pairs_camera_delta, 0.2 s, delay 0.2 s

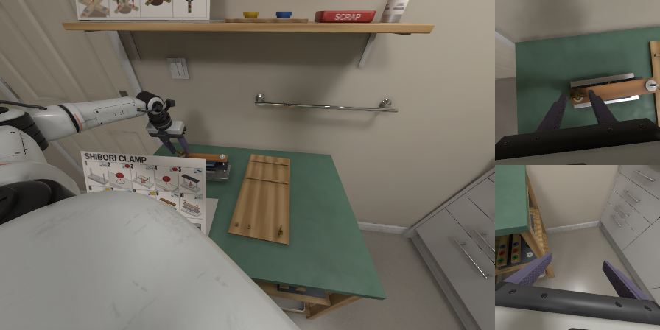R 483 488 331, 38 13 92, 85 35 -40, 128. L -304 -64 749, 3 52 86, 100 5 -6, 56. Base. Head 42 42. Camera 1374, 0 -74 -67

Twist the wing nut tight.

L: position x=+0 y=+0 z=+0 grip=-19 | base forward=+0 left=+0 turn_left=+0.0 | head pan=-0.1 tilt=+0.0
